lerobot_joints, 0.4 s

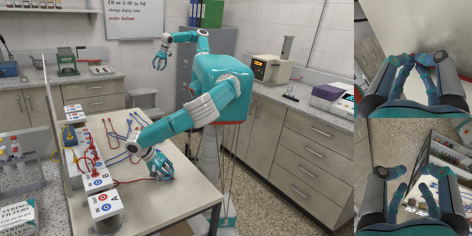R joints 74 120 -63 131 106 -73 -57, 329 -444 244, 29 0 -96, 1 100 0, 34, tips 0 -24 124, 24 0 123, 0 24 123, -24 0 123. L joints 72 77 -101 92 -68 91 64, 296 465 20, -64 2 -77, 57 68 -46, 4, tips 0 12 120, 4 0 120, 0 -6 121, -15 0 121. Torso joints 504. Base. Camera 366 1202 649, -10 -89 -44, -99 10 4
{"right_j1.pos": 74.0, "right_j2.pos": 119.7, "right_j3.pos": -62.7, "right_j4.pos": 131.2, "right_j5.pos": 105.9, "right_j6.pos": -72.6, "right_j7.pos": -57.4, "right_grip.pos": 27, "right_thumb_x.pos": 0.0, "right_thumb_y.pos": -23.6, "right_thumb_z.pos": 123.7, "right_index_x.pos": 23.5, "right_index_y.pos": 0.0, "right_index_z.pos": 123.3, "right_middle_x.pos": 0.0, "right_middle_y.pos": 23.5, "right_middle_z.pos": 123.1, "right_ring_x.pos": -23.5, "right_ring_y.pos": 0.0, "right_ring_z.pos": 123.3, "left_j1.pos": 71.7, "left_j2.pos": 77.3, "left_j3.pos": -101.3, "left_j4.pos": 92.0, "left_j5.pos": -68.4, "left_j6.pos": 91.3, "left_j7.pos": 64.4, "left_grip.pos": 4, "left_thumb_x.pos": 0.0, "left_thumb_y.pos": 12.2, "left_thumb_z.pos": 119.6, "left_index_x.pos": 4.1, "left_index_y.pos": 0.0, "left_index_z.pos": 120.2, "left_middle_x.pos": 0.0, "left_middle_y.pos": -5.7, "left_middle_z.pos": 121.3, "left_ring_x.pos": -15.3, "left_ring_y.pos": 0.0, "left_ring_z.pos": 121.2, "t1.pos": 503.9, "forward.pos": 0.0, "left.pos": 0.0, "turn_left.pos": 0.0}

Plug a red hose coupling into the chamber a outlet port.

{"right_j1.pos": 74.0, "right_j2.pos": 119.9, "right_j3.pos": -62.8, "right_j4.pos": 131.2, "right_j5.pos": 106.0, "right_j6.pos": -72.6, "right_j7.pos": -57.6, "right_grip.pos": 27, "right_thumb_x.pos": 0.0, "right_thumb_y.pos": -23.7, "right_thumb_z.pos": 123.7, "right_index_x.pos": 23.8, "right_index_y.pos": 0.0, "right_index_z.pos": 123.5, "right_middle_x.pos": 0.0, "right_middle_y.pos": 23.7, "right_middle_z.pos": 123.5, "right_ring_x.pos": -23.8, "right_ring_y.pos": 0.0, "right_ring_z.pos": 123.5, "left_j1.pos": 72.9, "left_j2.pos": 79.1, "left_j3.pos": -100.9, "left_j4.pos": 94.1, "left_j5.pos": -68.4, "left_j6.pos": 92.0, "left_j7.pos": 65.3, "left_grip.pos": 0, "left_thumb_x.pos": 0.0, "left_thumb_y.pos": -14.8, "left_thumb_z.pos": 96.1, "left_index_x.pos": -34.9, "left_index_y.pos": 0.0, "left_index_z.pos": 71.2, "left_middle_x.pos": 0.0, "left_middle_y.pos": 34.3, "left_middle_z.pos": 70.3, "left_ring_x.pos": 24.7, "left_ring_y.pos": 0.0, "left_ring_z.pos": 78.2, "t1.pos": 503.7, "forward.pos": 0.0, "left.pos": 0.0, "turn_left.pos": 0.0}
